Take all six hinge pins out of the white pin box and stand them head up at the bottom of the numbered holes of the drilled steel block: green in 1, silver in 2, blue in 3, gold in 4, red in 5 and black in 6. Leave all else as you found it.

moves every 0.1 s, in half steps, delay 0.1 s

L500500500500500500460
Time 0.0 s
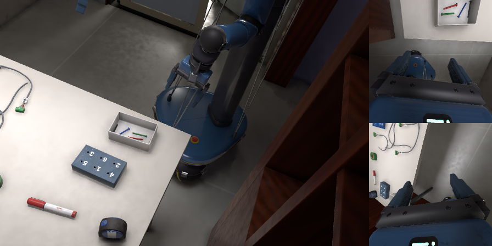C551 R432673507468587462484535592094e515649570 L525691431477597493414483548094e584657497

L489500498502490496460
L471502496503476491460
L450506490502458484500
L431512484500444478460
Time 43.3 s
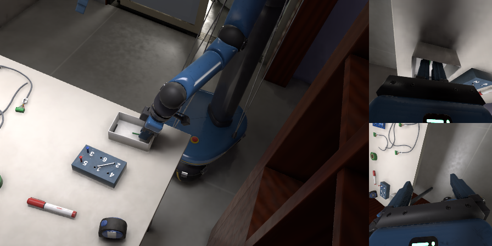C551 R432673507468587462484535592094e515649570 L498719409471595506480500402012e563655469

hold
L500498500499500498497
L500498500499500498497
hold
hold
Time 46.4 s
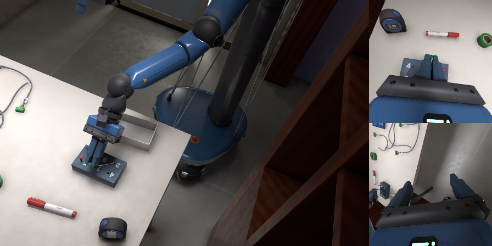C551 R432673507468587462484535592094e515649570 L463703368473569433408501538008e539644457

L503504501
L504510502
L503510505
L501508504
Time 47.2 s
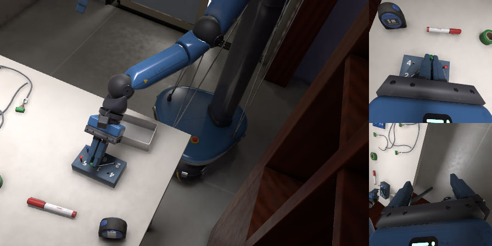C551 R432673507468587462484535592094e515649570 L464705370474572436407500538008e539644457

L508500519525500490500
L507500517523500492500
L502498511514500495500
L499496503
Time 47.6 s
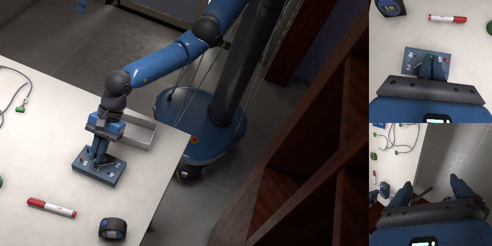C551 R432673507468587462484535592094e515649570 L465705374479583448408500538008e538642455

hold
hold
L500508500
L502516499
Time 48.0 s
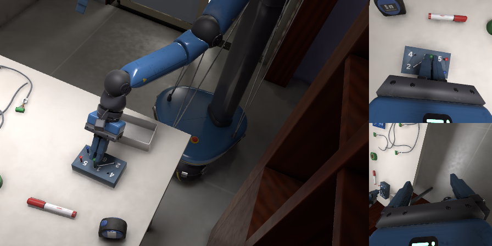C551 R432673507468587462484535592094e515649570 L465705374479584450407500538008e538642454

L502518499
L500518500
L500514500
L500508500
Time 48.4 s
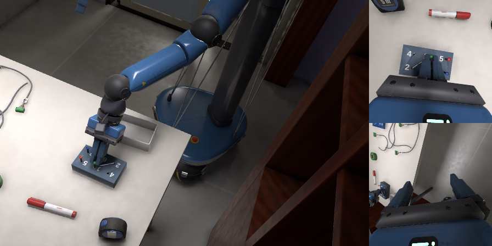C551 R432673507468587462484535592094e515649570 L465709374479584450407500538008e537641454

L501504502
hold
hold
L500504500502500499504
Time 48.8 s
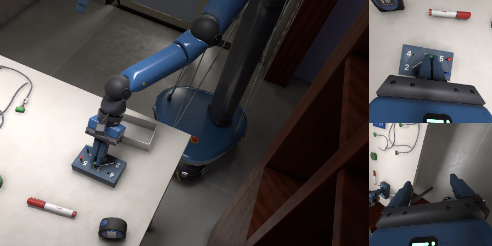C551 R432673507468587462484535592094e515649570 L465709374479584449407500538008e537641453

hold
hold
hold
hold
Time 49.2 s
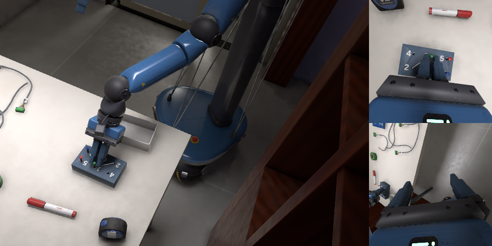C551 R432673507468587462484535592094e515649570 L465710374479584450407500538012e536641453

hold
L503476501502492503500
L504458502505480511500
L507462503513452523500
L511474502522426536500
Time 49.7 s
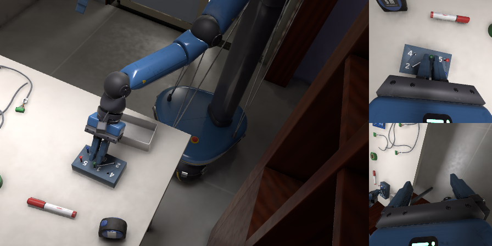C551 R432673507468587462484535592094e515649570 L465705374480584450405495531012e537642454

L513476501525414541500
L514480503525410541500
L511480502522408540500
L511480502522408540500
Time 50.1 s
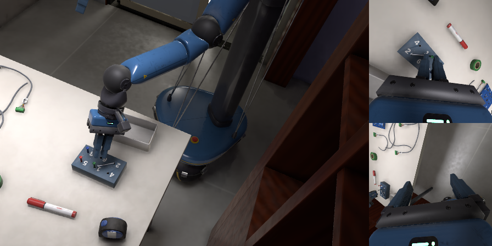C551 R432673507468587462484535592094e515649570 L468700374484588454411467467012e537641453

L511480502521408539500
L511480502523406538500
L511480502522404536500
L511482502518404534500
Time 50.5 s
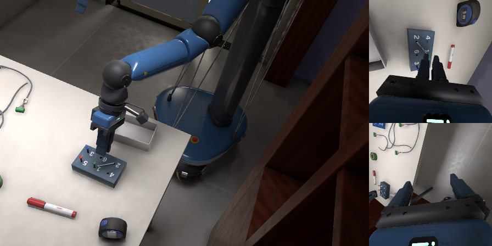C551 R432673507468587462484535592094e515649570 L471696375488591460469459415012e537640452

L511484502518404534500
L511482502518402534500
L510482500517402529500
L508482502516402528500
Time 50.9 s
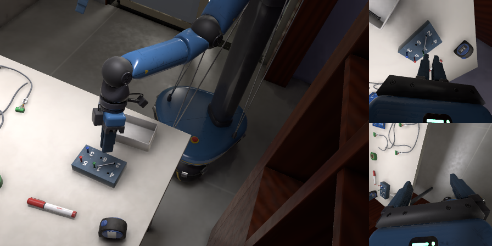C551 R432673507468587462484535592094e515649570 L473692375492594466546473415012e536639450

L509484503515402526500
L509486503515402526500
L510486500514400524500
L510486500513400523500
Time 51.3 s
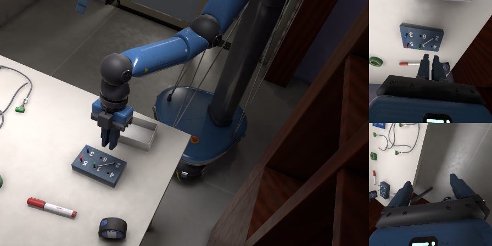C551 R432673507468587462484535592094e515649570 L475688376495596473595496470012e535637447

L508486502512398521500
L507488503512398518500
L507488503511398517500
L507490503510398515500
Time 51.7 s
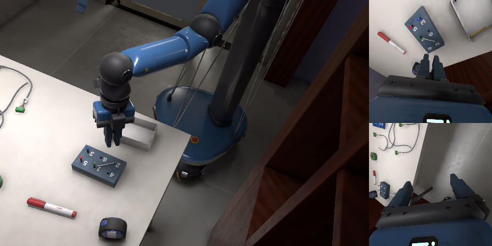C551 R432673507468587462484535592094e515649570 L477685376498598480588511547012e534634444

L506490501509398513500
L507492500511398512500
L506494501509402510500
L503496501507410507500
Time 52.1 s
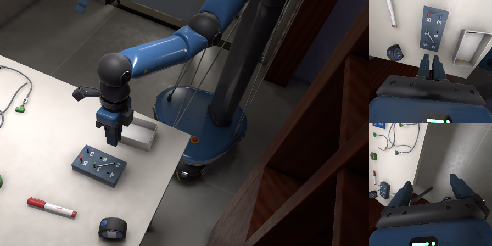C551 R432673507468587462484535592094e515649570 L478683376501599488527512596012e533632441

L500496500505428504500
L501498502504446502500
L500498500501470502500
hold
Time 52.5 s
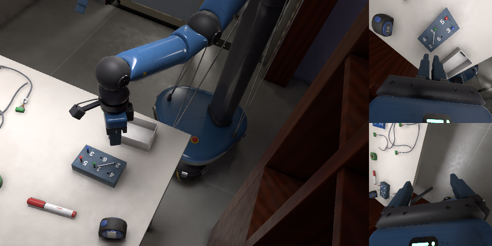C551 R432673507468587462484535592094e515649570 L479683376502600493470507595012e532629439

hold
L501500502
R500510500e500510500 L501510502e500510500
R500526500e500526500 L500524500e500526500
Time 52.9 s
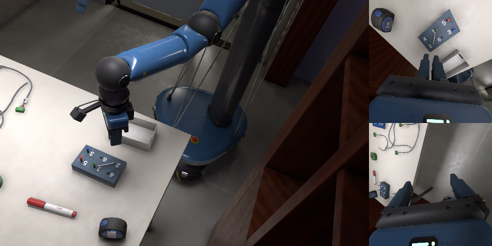C551 R432674507468587462484535592094e515649570 L479683376502600493467507594012e532629439

R500540500e501540502 L500540500e500538500
R500548500e503542501 L500548500e500542500
R500548500e503542501 L500548500e500540500
R500542500e501540502 L500542500e500540500
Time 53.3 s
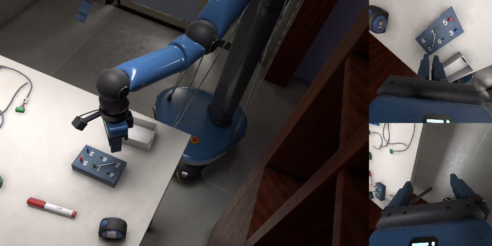C551 R432683507468587462484535592094e515656570 L479693377503600493467507594012e532636439

R501538502e500540500 L500538500e500540500
R501532502e499540498 L500534500e500540500
R500522500e496536498 L500522500e500536500
hold
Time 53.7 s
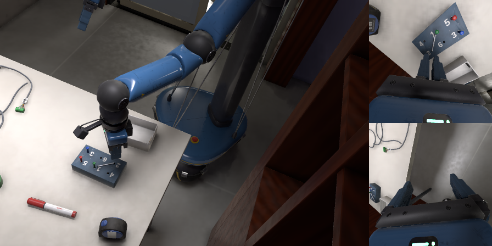C551 R432691507468587462484535592094e515665570 L479701376502600493467507594012e532645439

hold
hold
hold
hold
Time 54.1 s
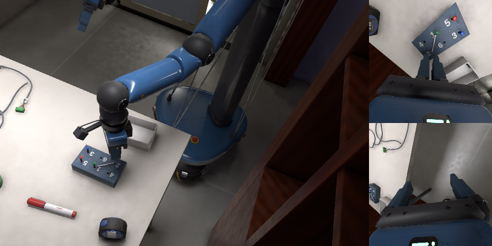C551 R432692507468587462484535592094e515668570 L478701376502600493467507594012e531647439

L482512495500498500500
L463524489
L459528486501498502500
L466530489501498502500
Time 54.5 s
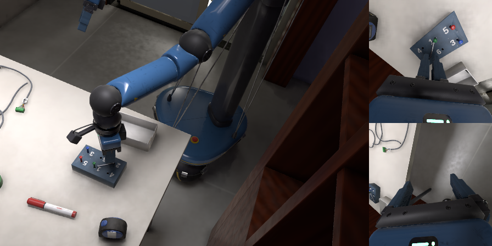C551 R432692507468587462484535592094e515668570 L473705375503600494466507594012e528643437

L478530493500498500500
L489526495
L498520497
L502514499
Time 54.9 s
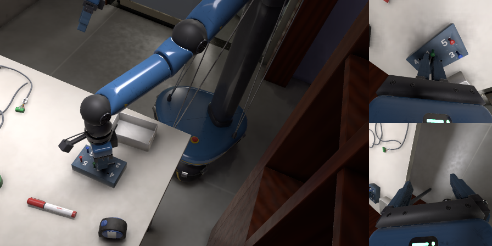C551 R432692507468587462484535592094e515668570 L469711373503600494465506593012e522632432

L500508500
hold
hold
hold
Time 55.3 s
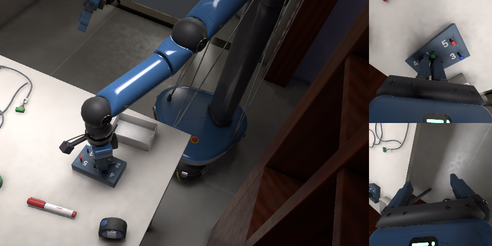C551 R432692507468587462484535592094e515668570 L469713373503600494465507593012e522631431

hold
L500500500500500500497
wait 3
L500500500500500500497
hold
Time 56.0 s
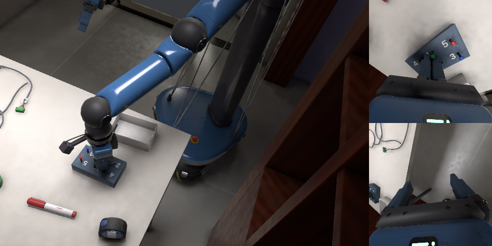C551 R432692507468587462484535592094e515668570 L469713373503600494465507593009e521631431

hold
hold
L502478499499500503500
L502460499500500507500
